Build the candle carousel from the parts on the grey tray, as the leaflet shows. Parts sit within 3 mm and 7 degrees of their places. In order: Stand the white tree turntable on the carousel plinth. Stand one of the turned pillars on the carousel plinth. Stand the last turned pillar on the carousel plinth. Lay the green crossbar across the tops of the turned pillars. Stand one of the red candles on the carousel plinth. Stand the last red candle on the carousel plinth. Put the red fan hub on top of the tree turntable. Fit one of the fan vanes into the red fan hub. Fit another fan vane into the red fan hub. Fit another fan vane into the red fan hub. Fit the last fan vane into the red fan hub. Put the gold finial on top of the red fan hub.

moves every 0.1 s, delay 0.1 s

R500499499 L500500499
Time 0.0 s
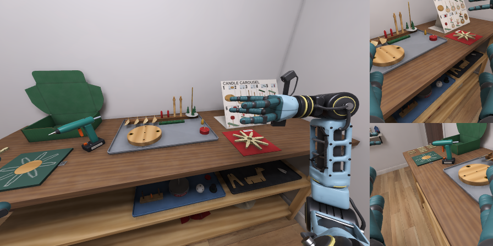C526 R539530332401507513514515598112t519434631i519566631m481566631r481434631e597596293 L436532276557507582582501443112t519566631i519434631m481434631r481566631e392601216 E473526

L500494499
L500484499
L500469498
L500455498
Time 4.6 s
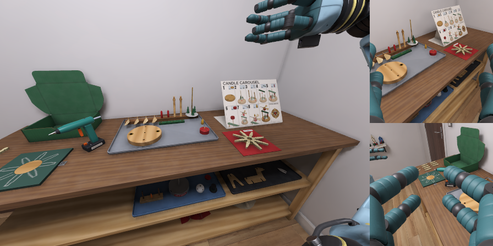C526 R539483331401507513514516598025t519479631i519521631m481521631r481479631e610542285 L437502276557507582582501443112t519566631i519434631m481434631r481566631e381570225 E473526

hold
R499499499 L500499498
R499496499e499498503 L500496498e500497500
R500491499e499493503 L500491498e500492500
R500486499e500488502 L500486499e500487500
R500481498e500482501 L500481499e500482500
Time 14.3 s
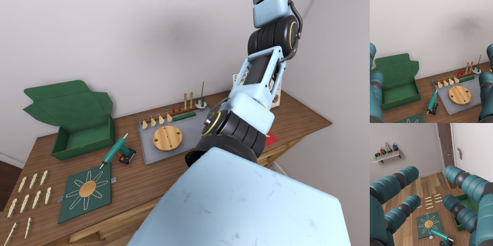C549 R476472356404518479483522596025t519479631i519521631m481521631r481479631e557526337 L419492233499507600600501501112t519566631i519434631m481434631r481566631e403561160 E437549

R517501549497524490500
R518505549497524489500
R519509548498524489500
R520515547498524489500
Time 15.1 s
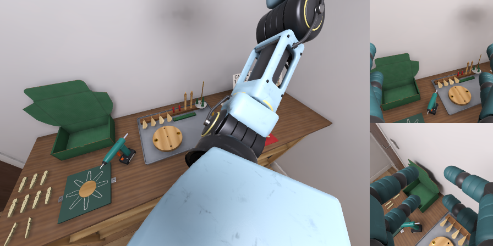C549 R487479388412539525537525590025t519479631i519521631m481521631r481479631e557517332 L419492233499507600600501501112t519566631i519434631m481434631r481566631e403561160 E437549

R526553537498521490500
R526560531498519491500
R525563525498517492500
R523564521499515493500
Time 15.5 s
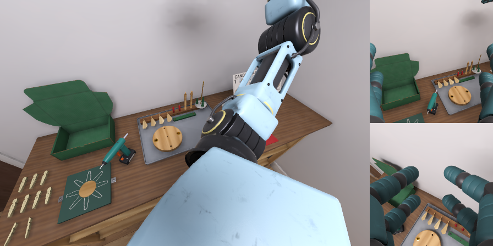C549 R496495401424548543559523578025t519479631i519521631m481521631r481479631e562525333 L419492233499507600600501501112t519566631i519434631m481434631r481566631e403561160 E437549

R521565518499514493500
R520566517499513493500
R521568516498513493500
R523569517498513493500
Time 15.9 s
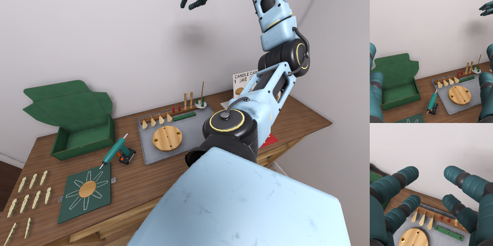C549 R503515409435553555572519567025t519479631i519521631m481521631r481479631e569539332 L419492233499508600600501501112t519566631i519434631m481434631r481566631e403561159 E437549

R524569517497513493500
R524569518498513494500
R524568518498513494500
R524568518498513494500
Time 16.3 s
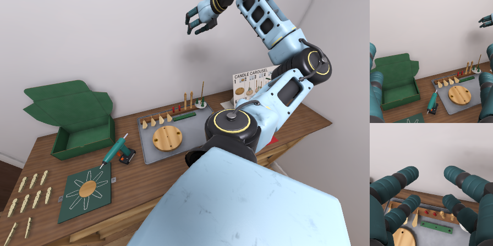C549 R510537415447559562582515556025t519479631i519521631m481521631r481479631e576541325 L419492233499507600600501501112t519566631i519434631m481434631r481566631e403561160 E437549

R525567517498513494500
R524567517498513494500
R524566518498513493500
R524566518498513493500e497499504
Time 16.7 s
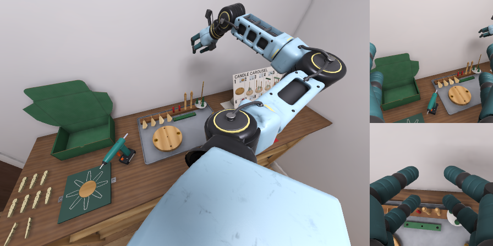C549 R518558422460563567590511543025t519479631i519521631m481521631r481479631e579540321 L419492233499507600600501501112t519566631i519434631m481434631r481566631e403561160 E437549

R524566518498513493500e495501507
R523565518499513494500e492504512
R522563517499513494500
R519554515499511495500
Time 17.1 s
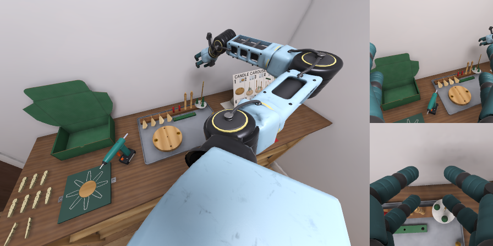C549 R526580428474566570595505530025t519479631i519521631m481521631r481479631e578540323 L419492233499507600600501501112t519566631i519434631m481434631r481566631e403561160 E437549

R515543511499509496500
R510526507
R505513502
hold
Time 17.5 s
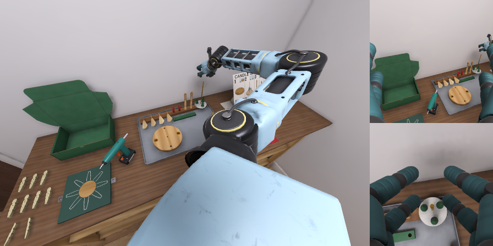C549 R531595432485568571598501520025t519479631i519521631m481521631r481479631e575541327 L419492233499507600600501501112t519566631i519434631m481434631r481566631e403560159 E437549

hold
hold
hold
hold
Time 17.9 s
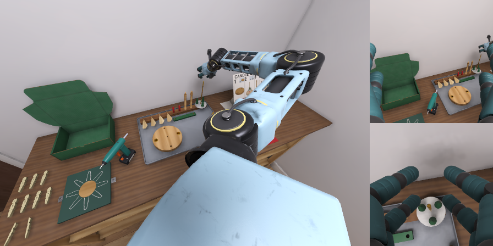C549 R531596433486568572598501519025t519479631i519521631m481521631r481479631e575542327 L419492233499507600600501501112t519566631i519434631m481434631r481566631e403560160 E437549

hold
hold
R500498499
hold
R500498499
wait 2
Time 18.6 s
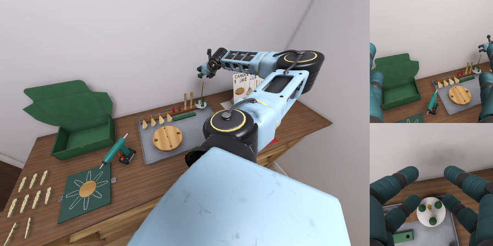C549 R531596433486568572598501519025t519479631i519521631m481521631r481479631e575542328 L419492233499507600600501501112t519566631i519434631m481434631r481566631e403560160 E437549

R500507495
R499517493501501499500
R498531493
R498541495
R499549497
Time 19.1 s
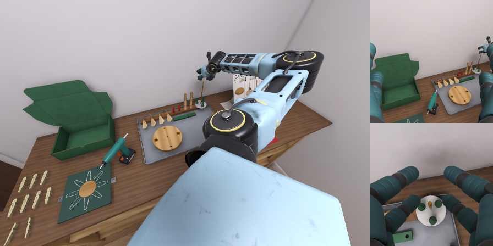C549 R531600432487568572598500518025t519479631i519521631m481521631r481479631e574542328 L419492233499507600600501501112t519566631i519434631m481434631r481566631e403560160 E437549

R501552498
R501553498
R501552498
R500544498
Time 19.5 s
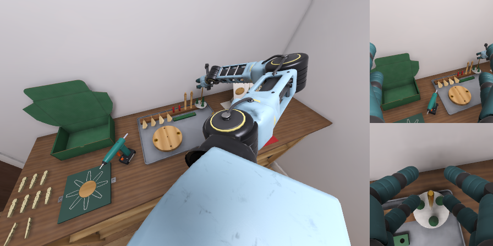C549 R531617431487568572598500518025t519479631i519521631m481521631r481479631e571545332 L419492233499507600600501501112t519566631i519434631m481434631r481566631e403560159 E437549

R500535498
R500522498
hold
hold
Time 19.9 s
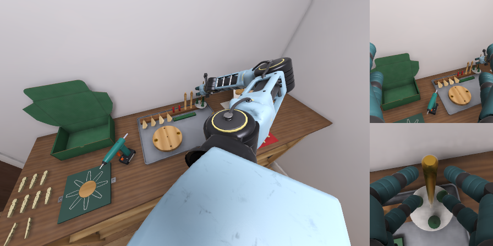C549 R531629431487568572598500518025t519479631i519521631m481521631r481479631e568549335 L419492233499507600600501501112t519566631i519434631m481434631r481566631e403560159 E437549

hold
R500499499
hold
Rt500504500i500495500m500495500r500505500
hold
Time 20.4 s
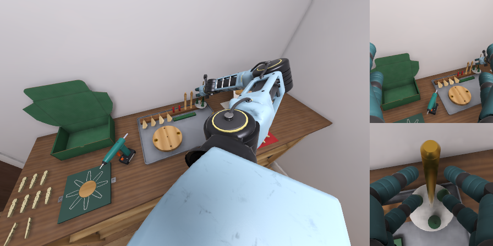C549 R531630431487568572598500518025t519479631i519521631m481521631r481479631e568550335 L419492233499507600600501501112t519566631i519434631m481434631r481566631e403560159 E437549

Rt500505500i500495500m500495500r500505500
Rt500505500i500495500m500495500r500505500
Rt500504500i500495500m500495500r500505500
Rt500505500i500495500m500495500r500505500
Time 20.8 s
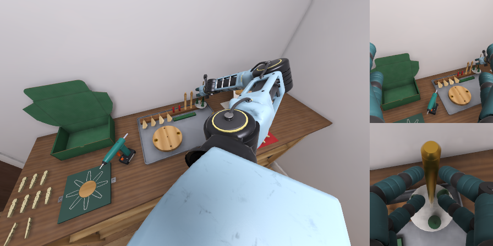C549 R531630431487568572598499518013t519486631i519515631m481515631r481485631e568550336 L419492233499507600600501501112t519566631i519434631m481434631r481566631e403560160 E437549

Rt500505500i500495500m500495500r500505500
Rt500505500i500495500m500495500r500505500
Rt500505500i500495500m500495500r500505500
Rt500505500i500495500m500499500r500501500
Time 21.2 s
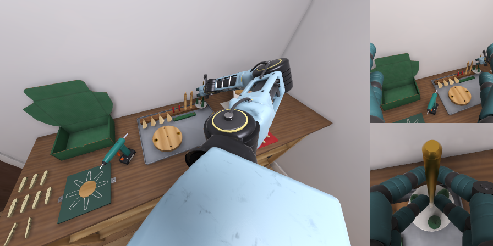C549 R531630431487568572598499518001t519492631i519509631m481510632r481490632e568550336 L419492233499507600600501501112t519566631i519434631m481434631r481566631e403560159 E437549

Rt500501499i500497498m500495498r500505498
Rt500503498i500493496m500491496r500509496
Rt500501498i500496497m500494497r500506497
Rt500501499
Ri500498499
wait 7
R500497499
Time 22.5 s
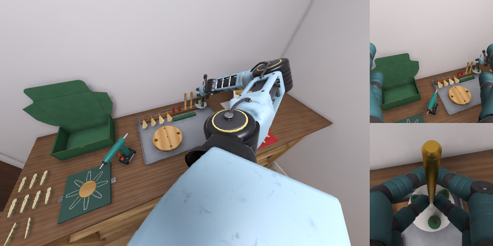C549 R531630431487568572598499518000t519493630i519506630m481509631r481491631e568550335 L419492233499507600600501501112t519566631i519434631m481434631r481566631e403560159 E437549

R500494499e503502498
R500491499
R500487498
R501485498
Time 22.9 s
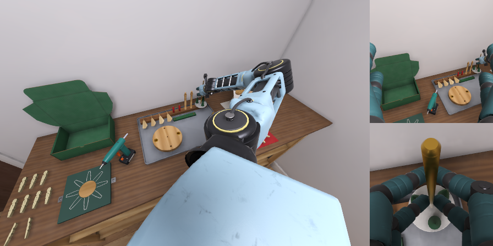C549 R531629432487568572598499518000t519493630i519506630m481509631r481491631e568550335 L419492233499507600600501501112t519566631i519434631m481434631r481566631e403560159 E437549

R501484498500499500500
R501484497
R500484496500498500500
R500482492500497500500
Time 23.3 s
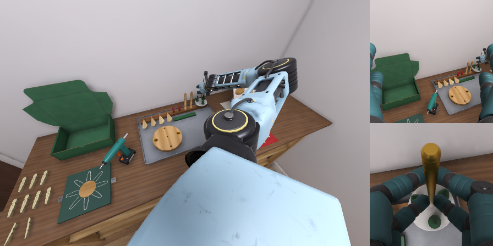C549 R531624431486568572598499519000t519493630i519506630m481509631r481491631e570549334 L419492233499507600600501501112t519566631i519434631m481434631r481566631e403560159 E437549

R501479487500495500500
R501476480500492501500
R501475473500489501500
R501476465500486500500
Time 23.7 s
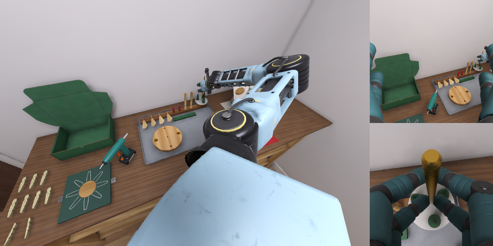C549 R531618427482568571597500525000t519493630i519506630m481509631r481491631e573545330 L419492233499507600600501501112t519566631i519434631m481434631r481566631e403560159 E437549

R501479457500482500500
R501484451500479500500
R501488447500477500500
R499492445501476500500e471432493
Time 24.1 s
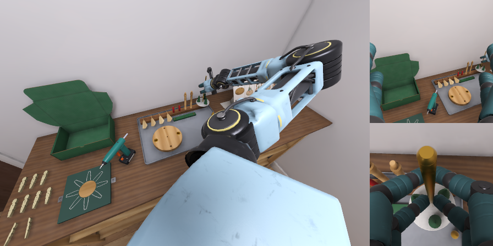C549 R531612414469568566591500542000t519493630i519506630m481509631r481491631e577535322 L419492233499507600600501501112t519566631i519434631m481434631r481566631e403560160 E437549

R497495444500476500500e467440496
R493498444500475501500e472456496
R492500444499474501500e477468497
R489501446499474501500e482477497
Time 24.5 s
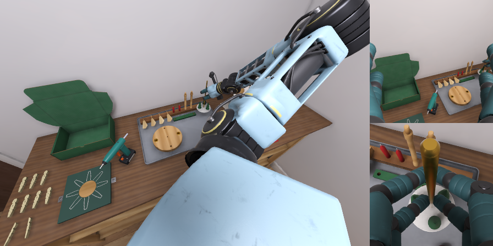C549 R529611398454568557577498564000t519493630i519506630m481509631r481491631e570517319 L419492233499507600600501501112t519566631i519434631m481434631r481566631e403561160 E437549

R486500449499474501500e486483498
R481500453499473500500e487487500
R477500457499473500500
R472500461499473500500
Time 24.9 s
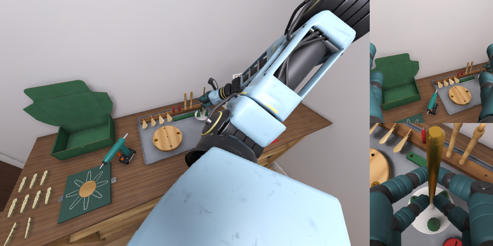C549 R524611382440568542556499583000t519493630i519506630m481509631r481491631e565510318 L419492233499507600600501501112t519566631i519434631m481434631r481566631e403561160 E437549

R468500464499474500500
R463500467499474500500
R459500470499474500500
R455500474499474501500
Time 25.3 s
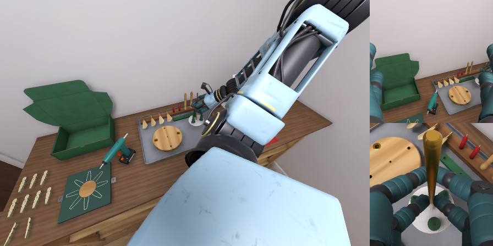C549 R513611371431568523531499595000t519493630i519506630m481509631r481491631e562508319 L419492233499507600600501501112t519566631i519434631m481434631r481566631e403560160 E437549

R452500477499474501500
R449500479499474501500
R448501481500475500500
R449504483500476500500
